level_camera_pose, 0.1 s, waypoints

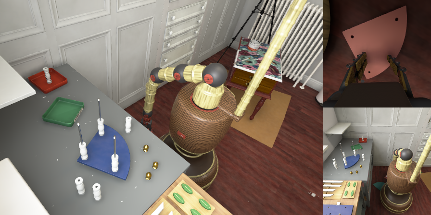R 70 1597 1259, 1 100 1, -98 0 20, 70. Base. Camera 1628, 10 70 71, 99 -14 0
R518899565501600501402500520070 B500500500

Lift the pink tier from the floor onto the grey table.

R514900567500600501402500521070
